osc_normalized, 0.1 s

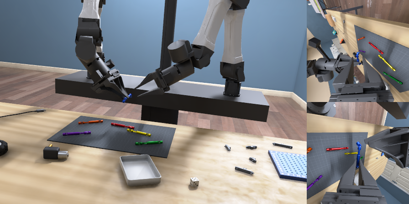R 357 -53 113, 0 67 -74, 0 74 67, 8. L 300 -23 121, 41 -77 -48, 0 53 -85, 26. Camera 1239 241 361, -94 -21 -27, -24 97 7

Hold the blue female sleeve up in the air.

[0.000, 0.000, 0.000, 0.000, 0.000, 0.000, 1.00, 0.000, 0.000, 0.000, 0.000, 0.000, 0.000, 0.29]
